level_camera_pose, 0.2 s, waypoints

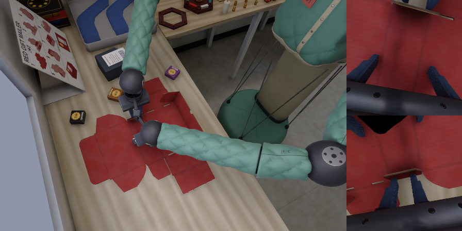R -117 861 494, -2 100 -3, -90 -3 -44, 26. L -67 896 398, -16 93 34, 90 0 43, 100. Base. Camera 1694, 4 87 49, 100 -5 0
R471715374498600497410497456026 L483724350484593534590500543100 B500500500

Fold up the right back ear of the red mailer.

R473720369504599489410499456026 L484729350484593534590500543100
